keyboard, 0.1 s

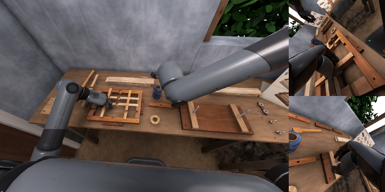R 179 420 288, 12 98 -16, 80 -1 59, 26, tips 17 26 123, 25 68 124, 6 68 125, -13 40 67. L -237 545 318, 1 98 18, -100 0 4, 11, tips 16 -32 123, 25 -59 125, 6 -60 124, -13 -42 57. Base. Head 4 54. Camera 582, 0 81 59, 100 0 0

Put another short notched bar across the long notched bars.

L> a1 f1 w1 x11
